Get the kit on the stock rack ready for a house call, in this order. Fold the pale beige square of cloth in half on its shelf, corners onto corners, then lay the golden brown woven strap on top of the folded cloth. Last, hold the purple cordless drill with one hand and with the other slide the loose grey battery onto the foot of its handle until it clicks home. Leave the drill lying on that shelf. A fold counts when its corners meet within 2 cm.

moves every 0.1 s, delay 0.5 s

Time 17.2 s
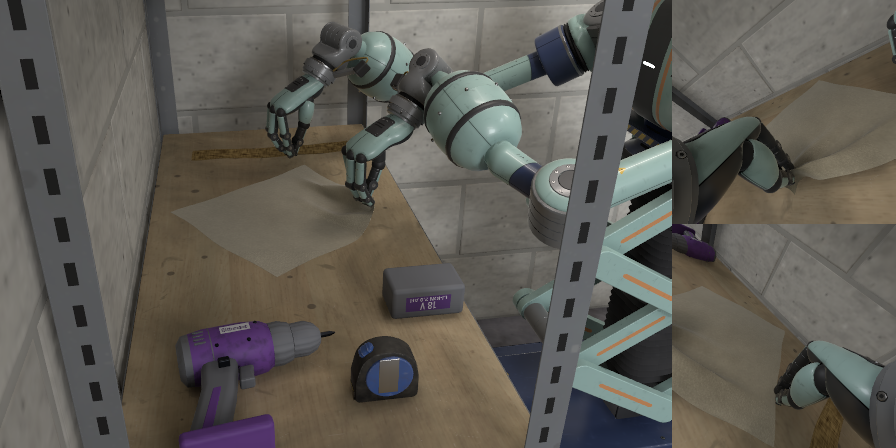C528 R480619552495600495414493449000t514542625i522552626m504551625r488551622e563610606 L510618504494600498586506551000t516464625i521451625m504454625r488453622e576594449

R504502498501498499500m500503500
R503502498500498499500r500501500
R504502498500497499500
R504502499501497499500
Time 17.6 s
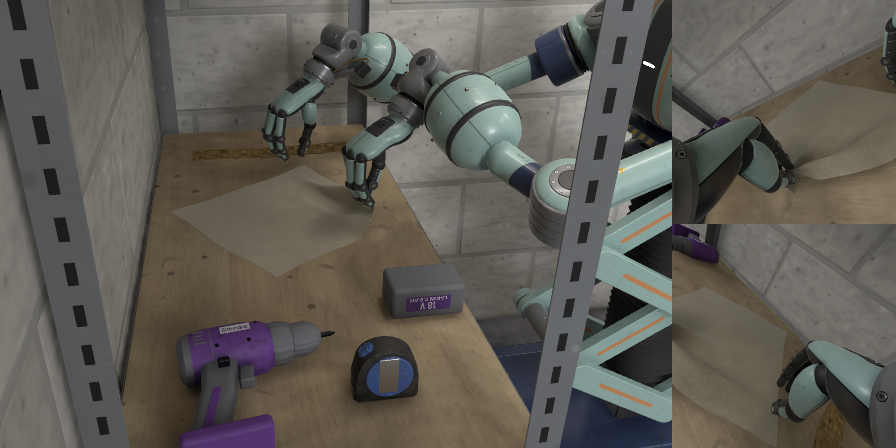C528 R480619551496600496415494447033t515523625i521571626m504570626r488571622e563610606 L510618504493600498586506551000t516464625i521451625m504454625r488453622e576594449

R504502499501498499500
R503502498500498499500
R503505498500498500500
R503508499501499500500
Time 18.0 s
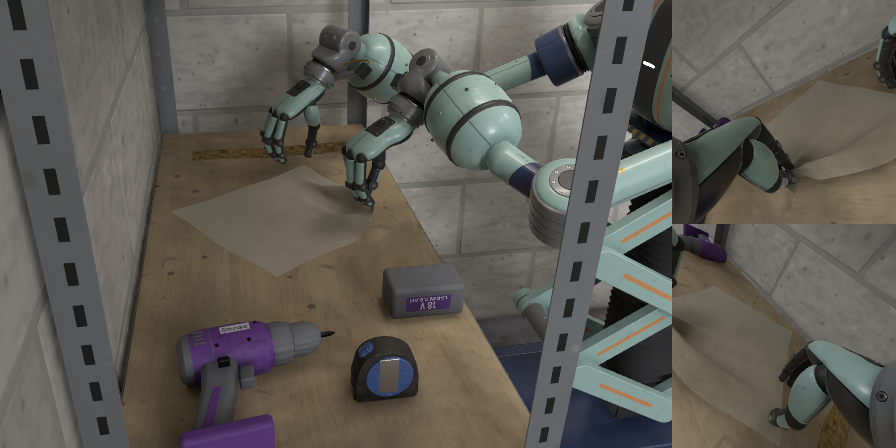C528 R481621550498600496417496444042t515518625i521575626m504575626r488576622e563610605 L510618504493600498586506551000t516464625i521451625m504454625r488453622e576594449

R502510500
R501511500
R502510500
R502508500
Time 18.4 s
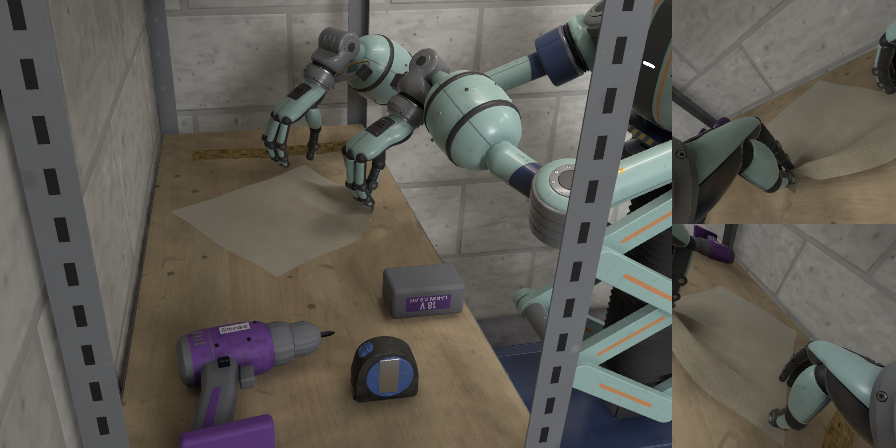C528 R482622550499600497419498441042t515518625i521575626m504575626r487576622e564611605 L510618504493600498586506551000t516464625i521451625m504454625r488453622e576594449

R501504500
hold
hold
Rt500503500i500497500m500497500r500497500
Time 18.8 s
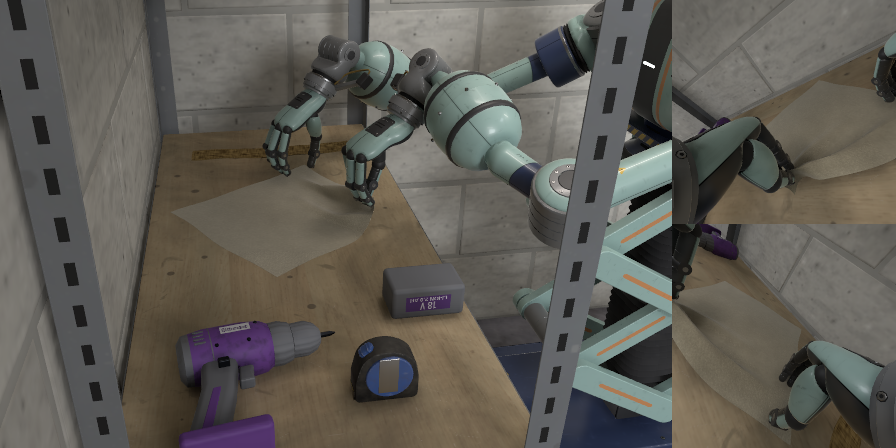C528 R483627549500600498419499441042t515518625i521575626m504575626r487576622e565613605 L510618504493600498586506551000t516464625i521451625m504454625r488453622e576594449

Rt500506500i500494500m500494500r500494500
R501503500499499500500
Rt500506500i500494500m500494500r500494500
R501503500500500500500t500505500i500494500m500494500r500494500
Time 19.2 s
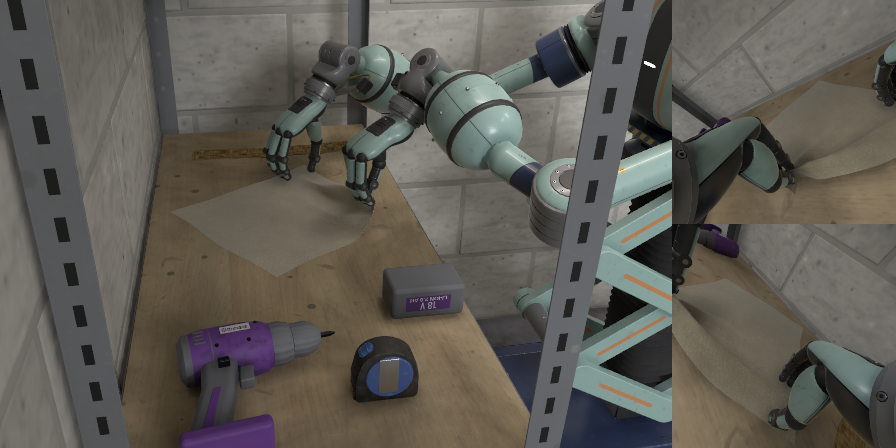C528 R483628549499600498419498441042t515518625i521575626m504575626r488576622e565613605 L510618504493600498586507551000t516464625i521451625m504454625r488453622e576594449

Rt500505500i500494500m500494500r500494500
Rt500505500i500494500m500494500r500494500
Rt500506500i500494500m500494500r500494500
Rt500506500i500494500m500494500r500494500
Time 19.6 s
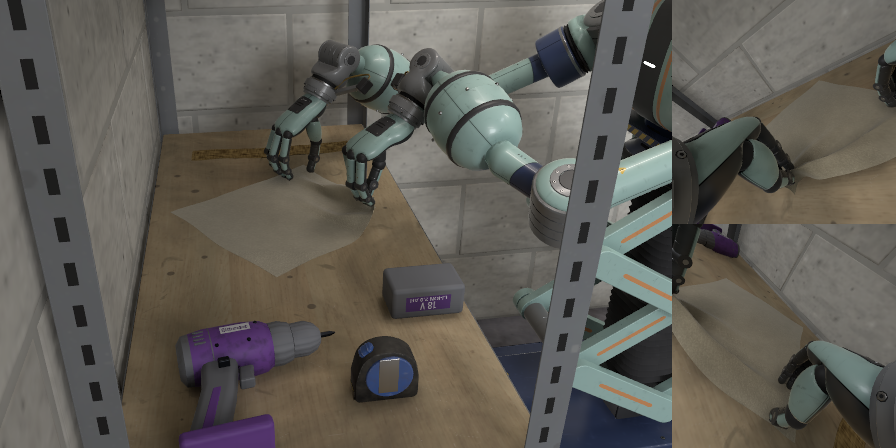C528 R483628549500600497420498440033t515521625i521569626m504570626r488570622e565613605 L510618504493600498586507551000t516464625i521451625m504454625r488453622e576594449

Rt500506500i500494500m500494500r500494500
Rt500507499i500493499m500494499r500494500
Rt501507499i500493499m500494499r500494500
Rt501507500i500493500m500494500r500494499
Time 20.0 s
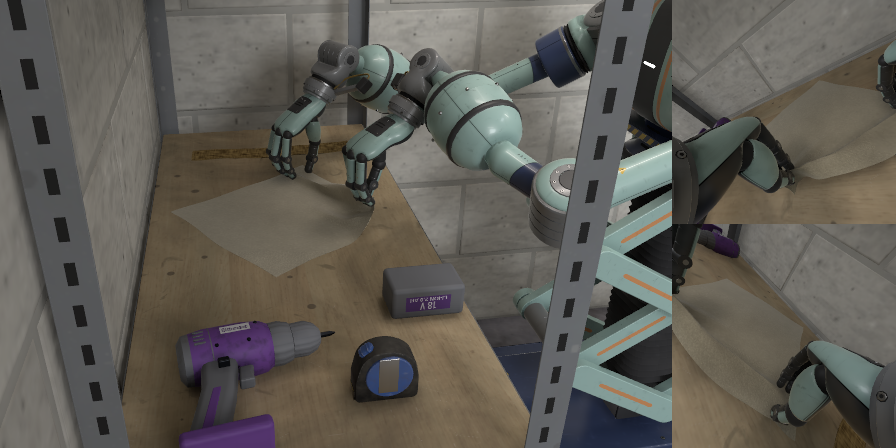C528 R483628549500600498420499440022t515525625i521562626m504562626r488563622e565613605 L510618504493600498586507551000t516464625i521451625m504454625r488453622e576594449

R502503501r500494499
Rt500506500i499494499m500495500r500494500
Rt500508499i499494498 L501499500
Rt500505499i499495498m500499499r500498500
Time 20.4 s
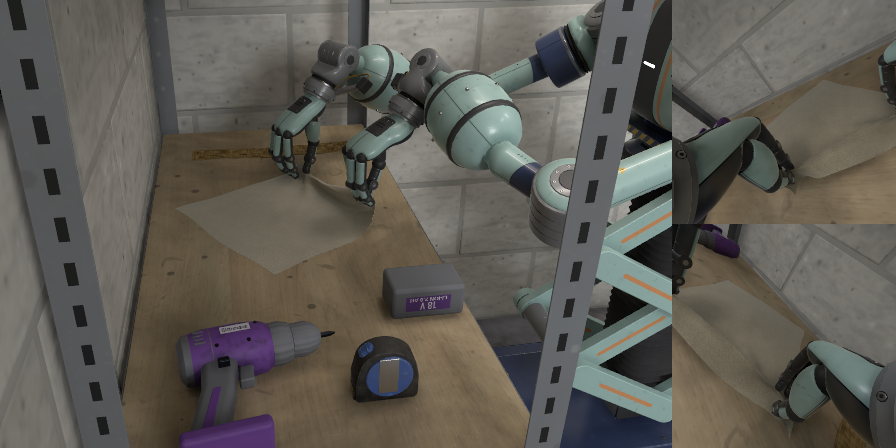C528 R483628549500600498420499440009t514531625i522556626m504555625r487555622e565613605 L510618504493600498586507551000t516464625i521451625m504454625r488453622e576594449

Rt501509498i499493498m500499499
Rt501514496i499491497m500498499
Rt501515495i499490496m500497499
hold
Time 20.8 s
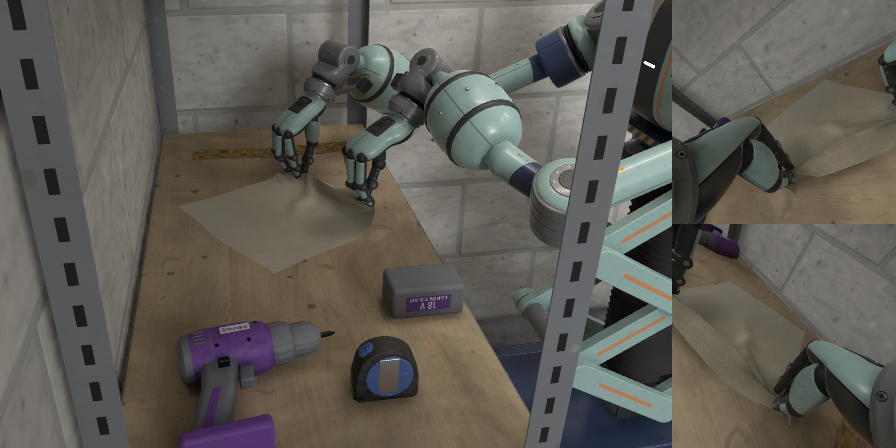C528 R483628549500600498420498440001t515535625i522553626m504549626r487548622e565613605 L510618504493600498586507551000t516464625i521451625m504454625r488453622e576594449

hold
R501504501i499492497
hold
hold
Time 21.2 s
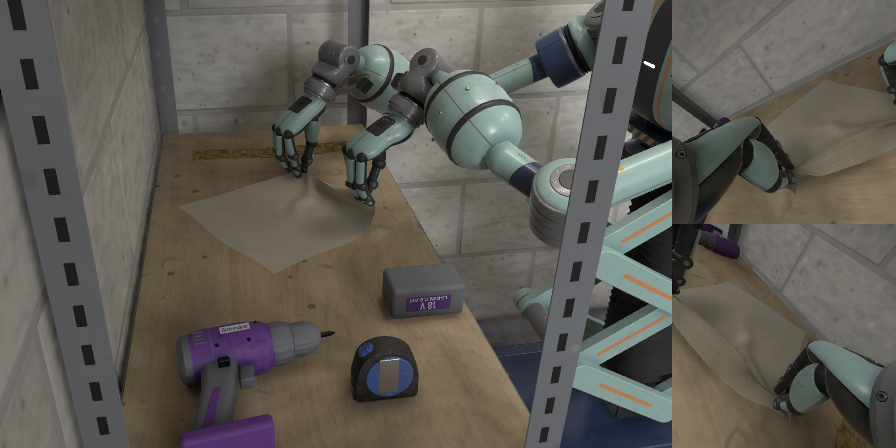C528 R483628549500600497420498440000t514536625i521552626m504548625r487547622e565613605 L510617504493600498586507551000t516464625i521451625m504454625r488453622e576594449

hold
R503499503 L501500501499502501500
R505495505500501500500 L502501502499504501500
R507490507499504501500 L503501501500505500500
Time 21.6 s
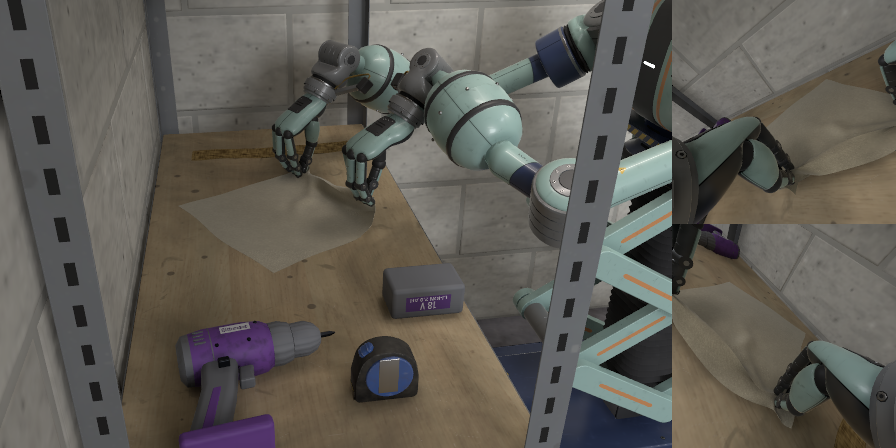C528 R483628549499600497420498440000t515537625i522550626m504548625r487547622e565613605 L510617504493600498586507551000t516464625i521451625m504454625r488453622e576594449

R510486509499506502500 L503500501500504500500
R513486511499509502500 L503500501500504501500
R513488512499511502500 L503500502500504501500
R511490510499510502500 L502500502500504501500
R509492508499508502500 L502501501500504500500
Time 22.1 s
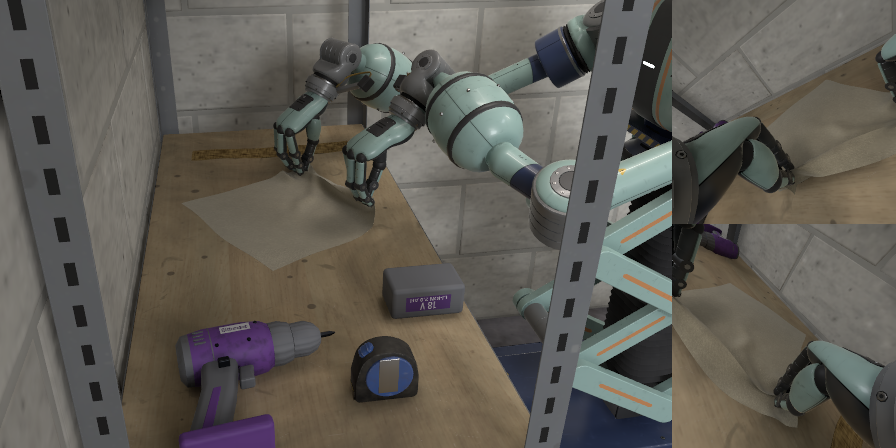C528 R484626551499600497418498442000t515538624i522550625m504548625r487547622e566613607 L510618505493600498588507546000t516464625i521451625m504454625r488453622e576594448

R505495505499505501500 L502501500500503500500
hold
hold
hold
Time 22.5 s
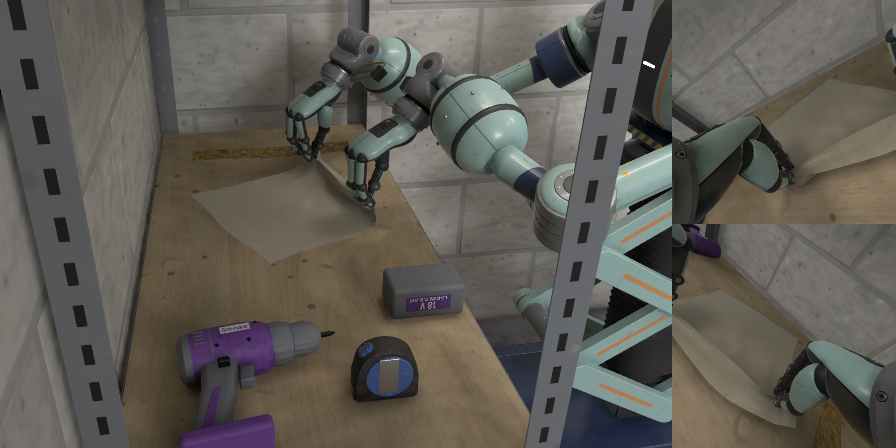C528 R489621555495600496411494454000t515538624i522550625m504548625r487547622e568616611 L511618505491600498591509541000t516464625i521451625m504454625r488453622e577595446

hold
hold
hold
hold
hold
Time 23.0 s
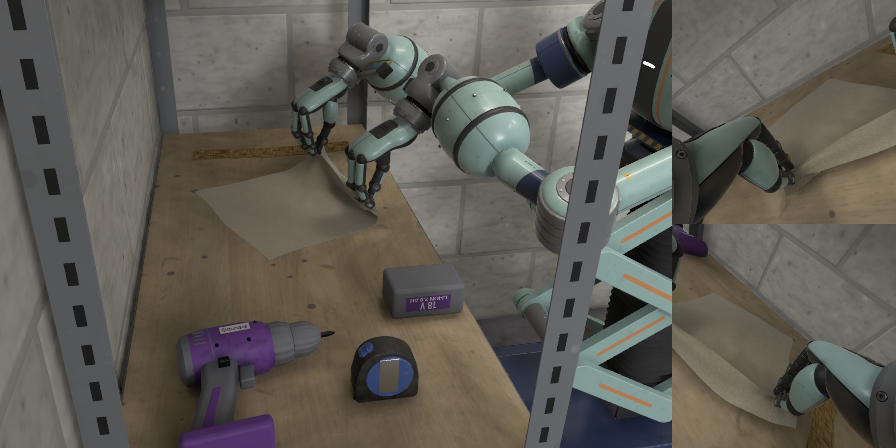C528 R490620556494600495409493458000t515539624i522550625m504548625r487547622e569616612 L511619505491600498592509539000t516464625i521451625m504454625r488453622e577595445

hold
hold
hold
R502499501
hold
hold
R501499500
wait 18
R496493496499499501500 L501491498499499502500
R490486491498499503500 L500483495499498504500
R484481486497498504500 L495478490499498506500
R479480483497497505500 L489479487498497507500
R475482481496497506500 L483483484498497507500
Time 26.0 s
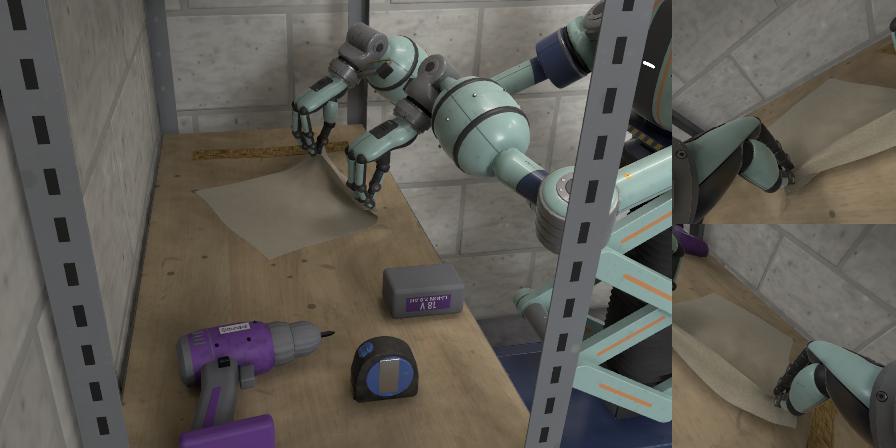C528 R490620556494600495409493458000t515539624i522550625m504548625r487547622e569616612 L511619505491600498592509539000t516464625i521451625m504454625r488453622e577595445

R473486480496498506500 L478491482498497506500e500493496
R471494480496498506500 L474499481499497507500e501497496
R470502480495497506500 L473506481499497507500
R472511481495497506500 L474513481499498506500
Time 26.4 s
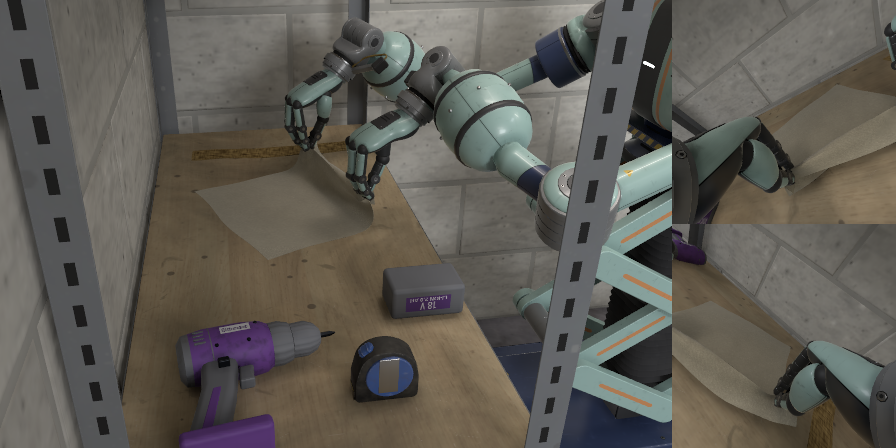C528 R484614552491599492411488457000t515539624i522550625m504548625r487547622e565612607 L509612502485599497590515541000t516464625i521451625m504454625r488453622e577591444

R475517483496498505500 L477518483499498505500
R478520486497498505500 L481521485499498505500
R481522487497498505500 L484521487499498504500
R485522490498499504500 L488520490499499503500
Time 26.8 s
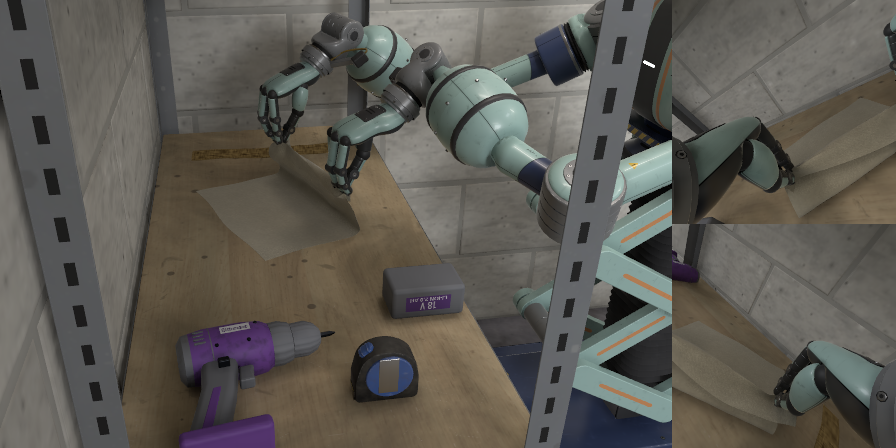C528 R471610543483597485414478454000t515539624i522550625m504548625r487547622e560607599 L498609495475597494586525545000t516464625i521451625m504454625r488453622e577590442

R490520494498499503500 L491518492499499503500
R495515497 L495515495
R499510499 L499510498
R501505500 L501505500
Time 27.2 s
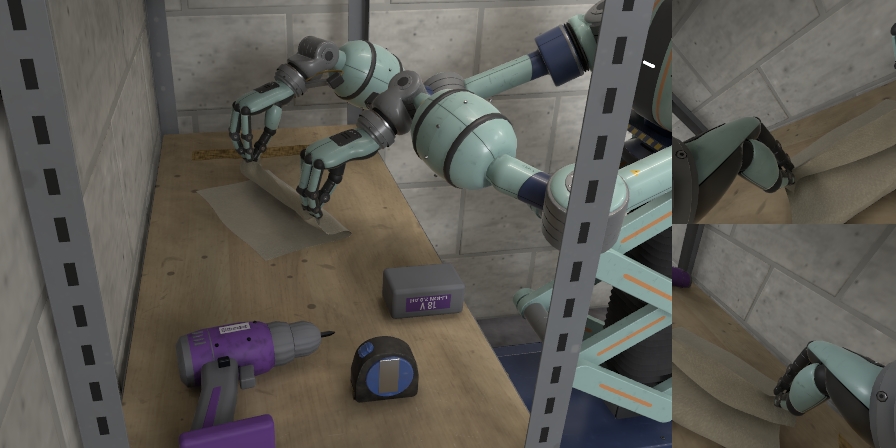C528 R459617536477595479417470453000t515539624i522550625m504548625r487547622e559606591 L488617488469595491583531547000t516464625i521451625m504454625r488453622e578593441

hold
hold
hold
hold
